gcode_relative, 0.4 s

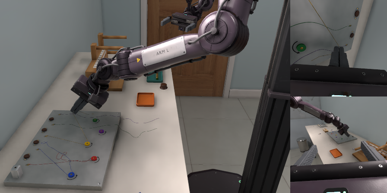R 327 -234 1039, 25 96 -7, 96 -25 10, 110. L 567 257 851, 65 6 -76, 74 20 64, 1. Base. Camera 113 944 1327, 25 -84 -48, -96 -29 0

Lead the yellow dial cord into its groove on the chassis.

T2 G91 G1 X32.7 Y79.0 Z-1.5 A-5.6 B-1.5 C14.4 S4.8
